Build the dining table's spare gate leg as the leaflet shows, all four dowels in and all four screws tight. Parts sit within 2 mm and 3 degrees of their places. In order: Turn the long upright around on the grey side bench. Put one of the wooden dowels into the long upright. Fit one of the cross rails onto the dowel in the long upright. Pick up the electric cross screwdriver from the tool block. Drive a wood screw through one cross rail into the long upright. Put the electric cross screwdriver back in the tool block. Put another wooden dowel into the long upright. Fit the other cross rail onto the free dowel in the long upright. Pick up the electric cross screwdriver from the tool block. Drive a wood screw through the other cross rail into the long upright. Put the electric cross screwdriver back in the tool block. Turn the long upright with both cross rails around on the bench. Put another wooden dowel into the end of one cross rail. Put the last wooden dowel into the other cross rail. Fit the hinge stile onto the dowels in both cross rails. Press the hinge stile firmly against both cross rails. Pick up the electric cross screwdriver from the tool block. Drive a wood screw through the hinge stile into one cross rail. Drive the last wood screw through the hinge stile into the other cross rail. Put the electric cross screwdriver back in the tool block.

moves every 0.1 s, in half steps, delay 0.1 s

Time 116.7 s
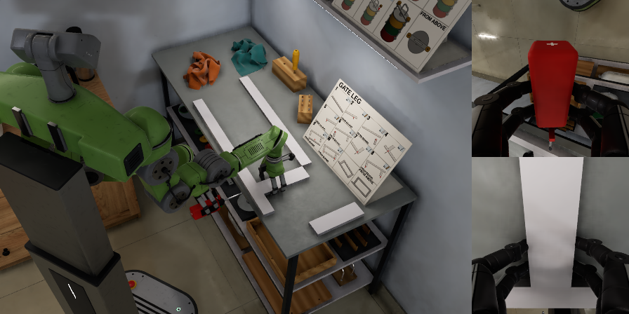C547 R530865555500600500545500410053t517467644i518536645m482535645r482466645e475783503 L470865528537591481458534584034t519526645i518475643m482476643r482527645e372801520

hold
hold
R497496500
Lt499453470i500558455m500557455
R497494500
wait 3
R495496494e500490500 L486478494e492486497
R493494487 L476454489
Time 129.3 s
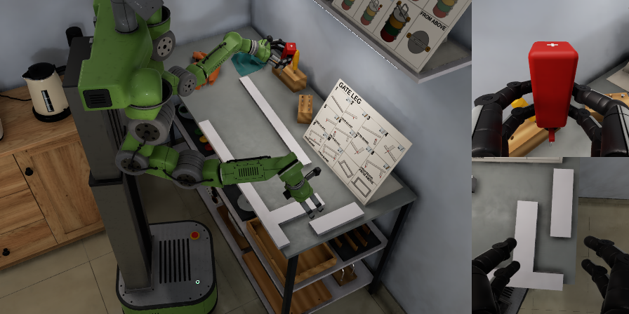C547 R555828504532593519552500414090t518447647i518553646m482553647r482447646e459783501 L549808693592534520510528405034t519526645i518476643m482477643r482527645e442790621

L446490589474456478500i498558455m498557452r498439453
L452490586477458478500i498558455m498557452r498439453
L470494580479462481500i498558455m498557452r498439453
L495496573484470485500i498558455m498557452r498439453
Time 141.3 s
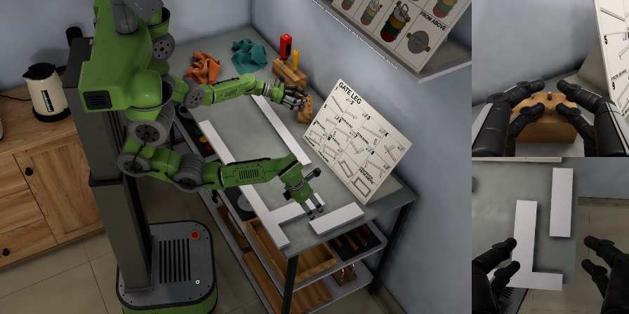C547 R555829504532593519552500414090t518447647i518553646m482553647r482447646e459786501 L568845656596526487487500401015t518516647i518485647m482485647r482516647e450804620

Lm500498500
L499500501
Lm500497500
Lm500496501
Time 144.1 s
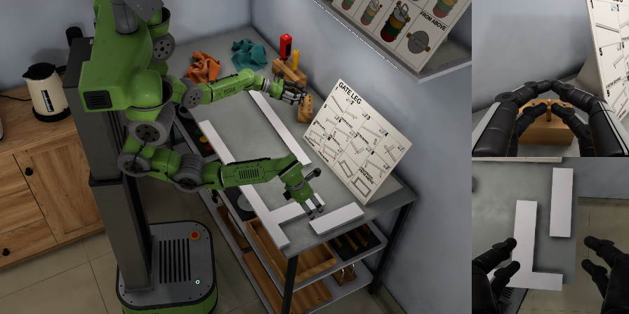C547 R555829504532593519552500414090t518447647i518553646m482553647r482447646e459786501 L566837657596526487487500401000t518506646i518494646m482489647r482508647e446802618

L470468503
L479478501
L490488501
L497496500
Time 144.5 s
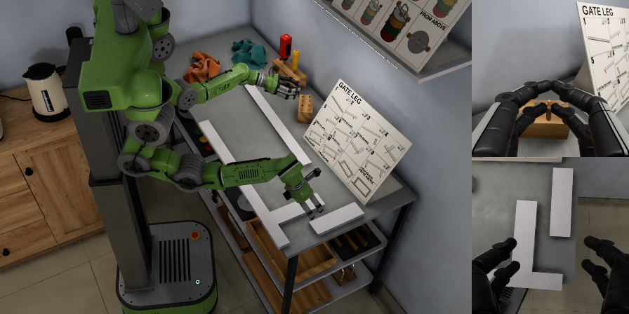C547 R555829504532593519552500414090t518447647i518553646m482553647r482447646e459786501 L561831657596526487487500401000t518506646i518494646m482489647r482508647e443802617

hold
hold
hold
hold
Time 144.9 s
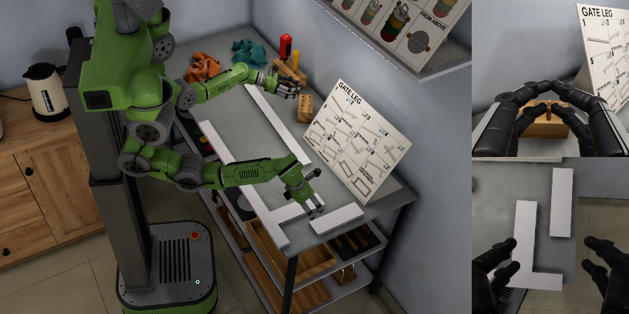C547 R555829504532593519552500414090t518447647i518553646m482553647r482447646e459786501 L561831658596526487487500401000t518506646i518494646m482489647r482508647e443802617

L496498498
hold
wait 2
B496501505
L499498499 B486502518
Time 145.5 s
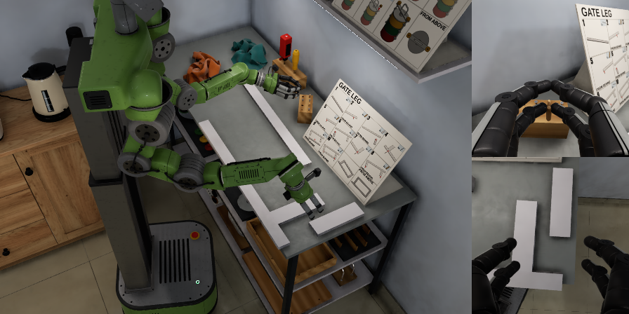C547 R555829504532593519552500414090t518447647i518553646m482553647r482447646e459786501 L561831657596526487487500401000t518506646i518494646m482489647r482508647e443802616

B472504536
B460505552
B452506563
B448507567
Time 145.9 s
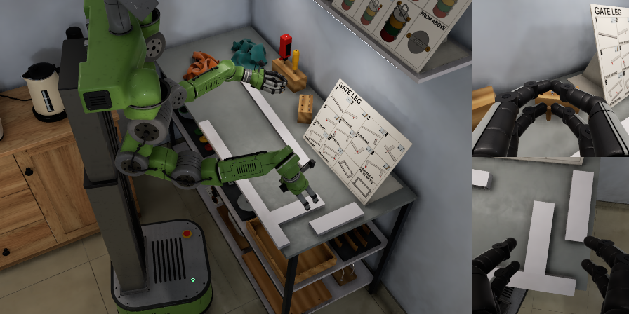C547 R549829517530593523559501420090t518447647i518553646m482553647r482447646e453786506 L541832671596527496496500400000t518506646i518494646m482489647r482508647e426802619

B448507567
B453506560
B463504549
B476503532
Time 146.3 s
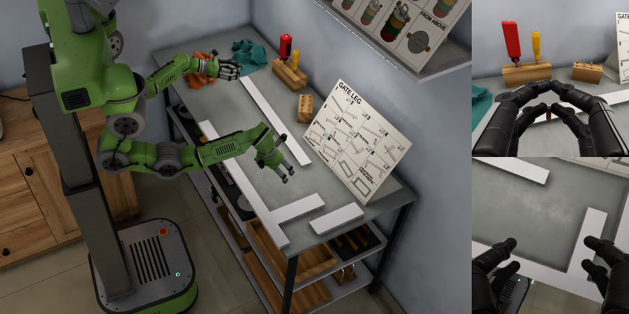C547 R528828546525593528575500434090t518447647i518553646m482553647r482447646e438786516 L488831695595525516517499401000t518506646i518494646m482489647r482508647e386802620

B490501515
hold
hold
hold
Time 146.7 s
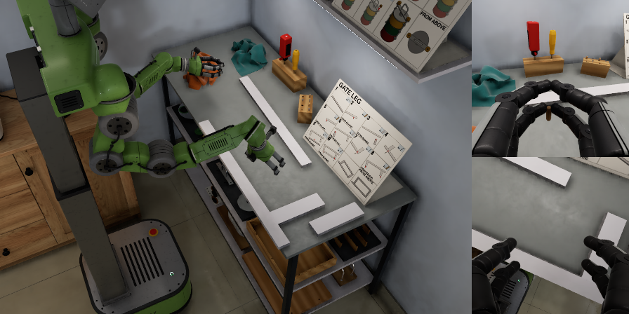C547 R524828551524593529577500437090t518447647i518553646m482553647r482447646e436786516 L478830697595526520521500402000t518506646i518494646m482489647r482508647e381802619

hold
hold
hold
hold
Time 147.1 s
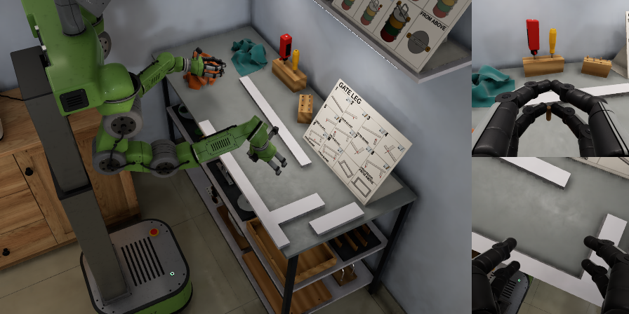C547 R525828551524593529577500437090t518447647i518553646m482553647r482447646e436786516 L479831698595526520521500402000t518506646i518494646m482489647r482508647e381802619

hold
hold
hold
hold
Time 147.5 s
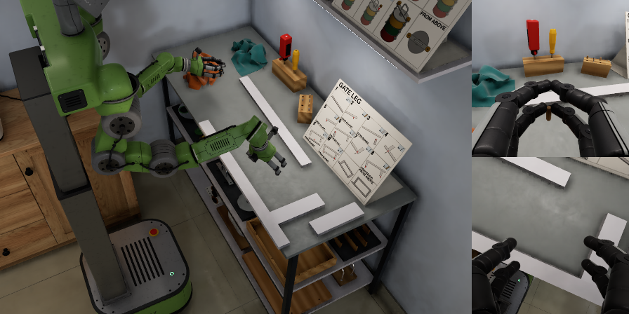C547 R525829551524593529577500437090t518447647i518553646m482553647r482447646e436786517 L480831698594526520521500402000t518506646i518494646m482489647r482508647e382802619

hold
L503500486494506505500
L512504469487512512500
L521506455481518521500
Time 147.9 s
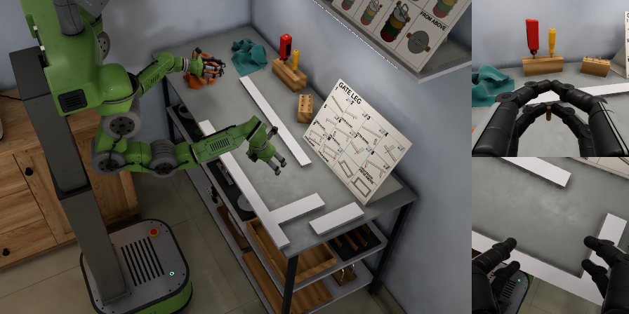C547 R525829551524593529577500437090t518447647i518553646m482553647r482447646e436786516 L480831696594529517518497402000t518506646i518494646m482489647r482508647e382801620

L522510447476520527500
L522508441475520532500
L518510440475518535500
L516508441477516537500
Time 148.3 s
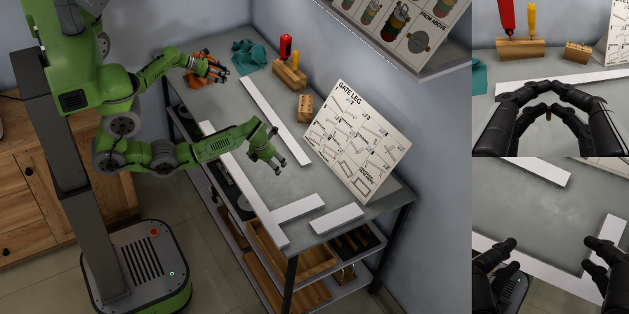C547 R525829551524593529577500437090t518447647i518553646m482553647r482447646e436786516 L485834684588548498507483402000t518506646i518494646m482489647r482508647e386796623

L512508445479512542500
L508510446483508543500
L503510448487504545500
L502510449490502545500
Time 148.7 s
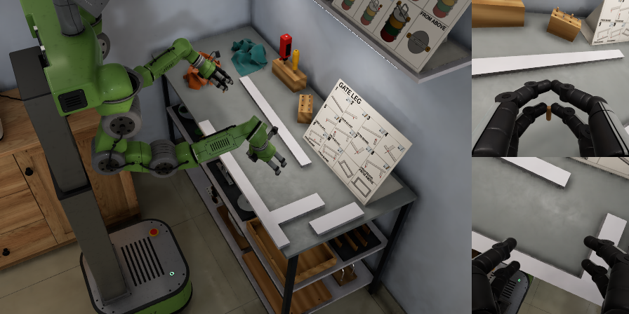C547 R525829551524593529577500437090t518447647i518553646m482553647r482447646e436786516 L487837674572567485506472404000t518506646i518494646m482489647r482508647e391791625

L499510452493498545500
L497510456497494547500
L494510459501490545500
L494510462506488544500
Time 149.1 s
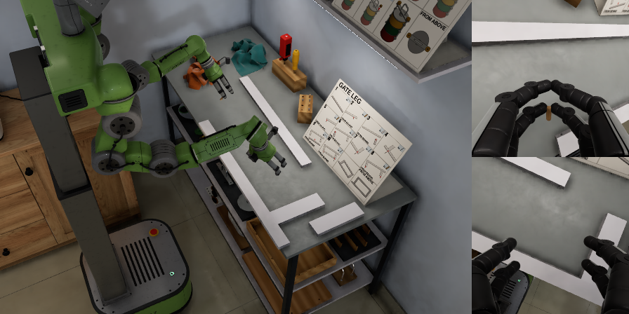C547 R525829551524593529577500437090t518447647i518553646m482553647r482447646e436786516 L486840664547586481517471406000t518506646i518494646m482489647r482508647e398784625

L493510463510486543500
L491510464514484542500
L491510470519482537500
L492510477517484530500
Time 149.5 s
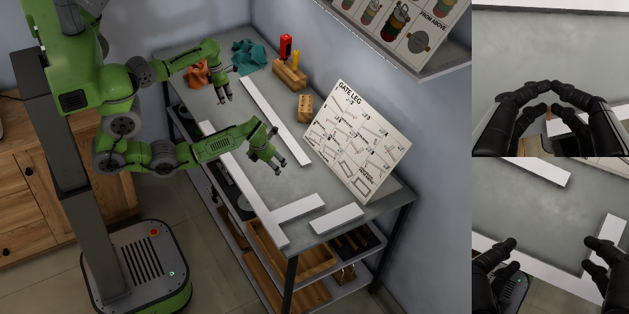C547 R525829551524593529577500437090t518447647i518553646m482553647r482447646e436786516 L484843656520598491534484407000t518506646i518494646m482489647r482508647e406779622

L494508481512488522500
L495504488508494512500
L496500496504498504500
L497498500
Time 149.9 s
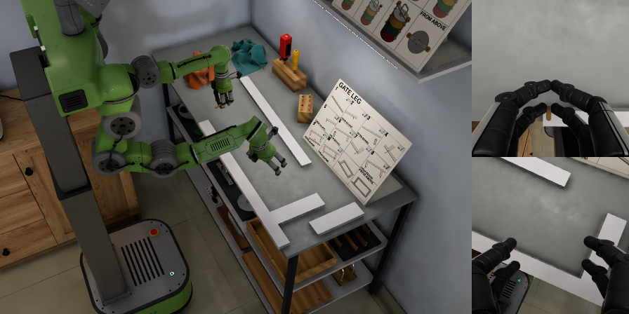C547 R525829551524593529577500437090t518447647i518553646m482553647r482447646e436786516 L483845653503600502544500410000t518506646i518494646m482489647r482508647e410777619

hold
hold
L496510498
L496520498
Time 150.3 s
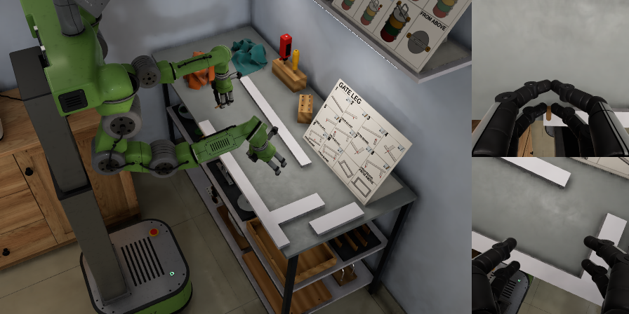C547 R525829551524593529577500437090t518447647i518553646m482553647r482447646e436786516 L483845653503600502544500410000t518506646i518494646m482489647r482508647e411777619

L493530498
L493532498
L492540497
L492540497499500499500
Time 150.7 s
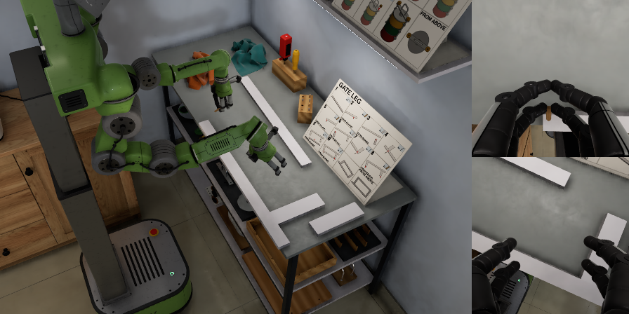C547 R525829551524593529577500437090t518447647i518553646m482553647r482447646e436786516 L482852653503600502544500410000t518506646i518494646m482489647r482508647e410780619

L492540497
L493538498
L493532498
L493524498
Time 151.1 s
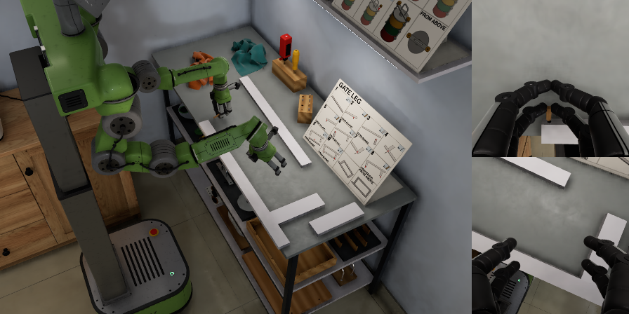C547 R525829551524593529577500437090t518447647i518553646m482553647r482447646e436786516 L480861652503600501544500410000t518506646i518494646m482489647r482508647e410783619

L496512498
hold
hold
L493498496
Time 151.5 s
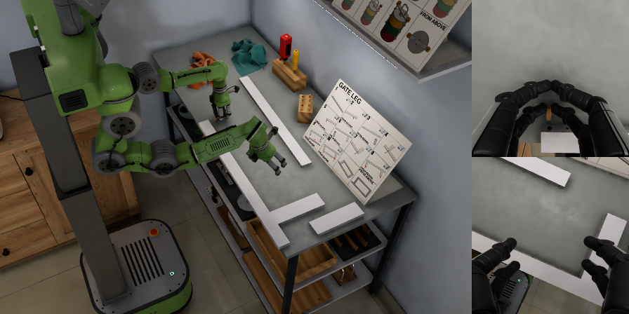C547 R525829551524593529577500437090t518447647i518553646m482553647r482447646e436786516 L480863652503600501544500410000t518506646i518494646m482489647r482508647e410784619

L488498492
L485498490
L485498490
L488500492
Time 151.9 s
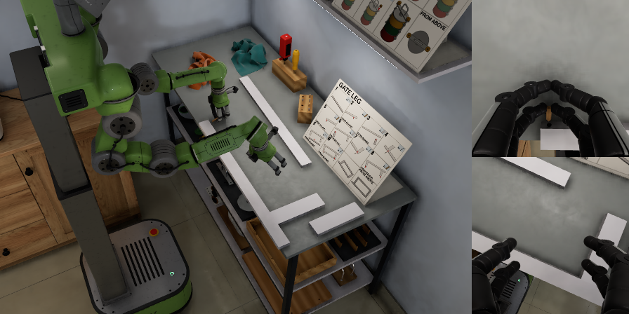C547 R525829551524593529577500437090t518447647i518553646m482553647r482447646e436786516 L478863651503600501544500410000t518506646i518494646m482489647r482508647e407785617

L490500495
L492500497
L490500495
L490500495
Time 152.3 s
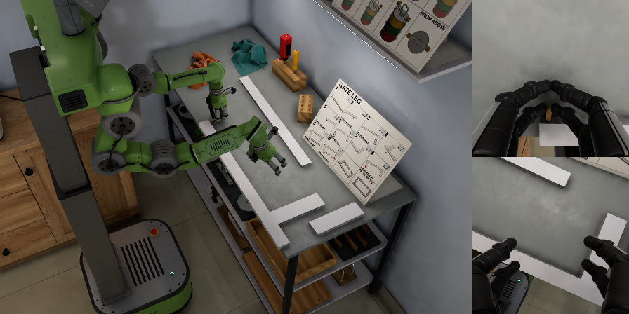C547 R525829551524593529577500437090t518447647i518553646m482553647r482447646e436786516 L476863650503600501544500410000t518506646i518494646m482489647r482508647e405785617

L490500495
L492500497
L492498497
hold
